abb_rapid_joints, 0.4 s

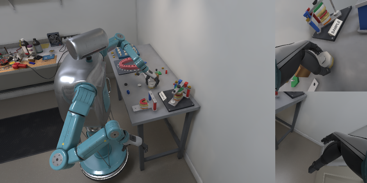R joints -26 47 44 144 58 -86 18, 318 -395 112, -9 0 -100, 100 0 -9, 96, tips 15 -12 123, 21 106 124, 4 106 125. L joints 96 64 -115 117 39 -44 64, 491 267 36, 0 0 -100, -97 24 0, 59, tips 15 -9 124, 24 -83 126, 6 -83 125. Torso joints 269. Base. Camera 341 -912 963, 2 76 -65, 100 -5 -4
T_ROB_R: MoveAbsJ [-26.0,47.2,43.6,143.8,57.7,-86.4,18.4], vmax, fine, tool0;
T_ROB_R: g_MoveTo 96.0;
T_ROB_R: Set_thumb [15.0,-12.0,123.1];
T_ROB_R: Set_index [21.2,105.6,124.3];
T_ROB_R: Set_middle [4.0,106.3,125.3];
T_ROB_L: MoveAbsJ [96.3,64.4,-114.8,117.3,39.4,-43.6,64.1], vmax, fine, tool0;
T_ROB_L: g_MoveTo 59.5;
T_ROB_L: Set_thumb [15.4,-8.8,124.1];
T_ROB_L: Set_index [23.7,-83.1,125.6];
T_ROB_L: Set_middle [6.5,-83.5,125.2];
Set_torso [269.4];
Set_base [0.0,0.0,0.0];

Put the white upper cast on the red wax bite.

T_ROB_R: MoveAbsJ [-26.0,47.1,43.7,143.8,57.7,-86.4,18.3], vmax, fine, tool0;
T_ROB_L: MoveAbsJ [105.5,67.8,-113.6,120.5,55.5,-44.6,47.4], vmax, fine, tool0;
T_ROB_L: g_MoveTo 41.1;
T_ROB_L: Set_thumb [16.4,-29.5,122.1];
T_ROB_L: Set_index [23.1,-73.0,124.6];
T_ROB_L: Set_middle [6.1,-73.1,123.2];
Set_base [-0.1,-0.1,0.0];
